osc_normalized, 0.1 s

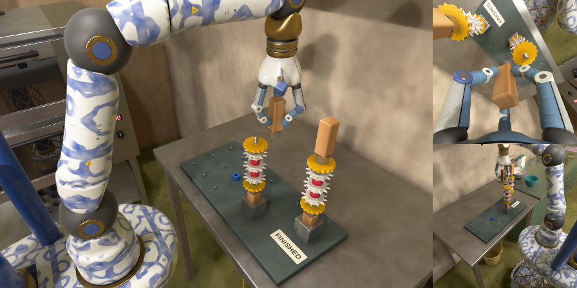R 491 -68 320, 1 0 -100, -34 94 0, 27, tips 0 -22 145, 18 10 145, -20 11 145. Base. Camera 94 -488 661, 40 71 -58, 85 -52 -5

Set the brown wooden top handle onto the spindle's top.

[-0.072, 0.018, 0.049, 0.010, 0.009, 0.067, 0.83, 0.000, 0.000, 0.000, 0.000, 0.000, 0.000, 0.000, 0.000, 0.000, 0.000, 0.000, 0.000]
